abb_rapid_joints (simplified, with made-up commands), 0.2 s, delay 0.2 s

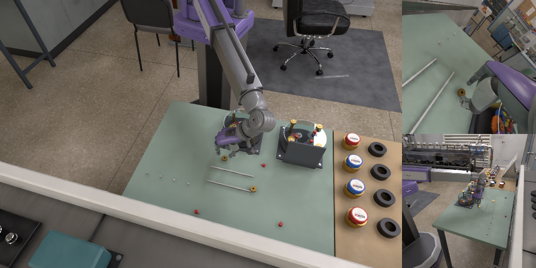R joints -48 81 287 -31 -101 121, 604 461 37, 0 0 -100, 27 -96 0, 14, tips 15 24 121, 15 71 123, 6 36 87, -9 31 78, -19 32 70. Torso joints 706. Base. Camera 1114 718 852, -52 -37 -77, -54 84 -4
MoveAbsJ [-47.8,81.3,286.6,-31.2,-101.0,121.4], v10, fine, tool0;
g_MoveTo 14.2;
Set_thumb [14.7,24.4,121.5];
Set_index [14.9,71.0,123.0];
Set_middle [6.3,36.2,87.0];
Set_ring [-8.7,31.2,78.0];
Set_little [-18.6,32.3,70.1];
Set_torso [706.1];
Set_base [0.0,0.0,0.0];

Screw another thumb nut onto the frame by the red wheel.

MoveAbsJ [-47.8,80.8,288.4,-31.1,-100.7,121.7], v40, fine, tool0;
g_MoveTo 14.6;
Set_thumb [14.8,24.8,121.5];
Set_index [14.7,71.5,123.0];
Set_ring [-8.4,31.2,77.4];
Set_little [-18.3,32.4,70.6];
Set_base [0.2,0.1,0.0];
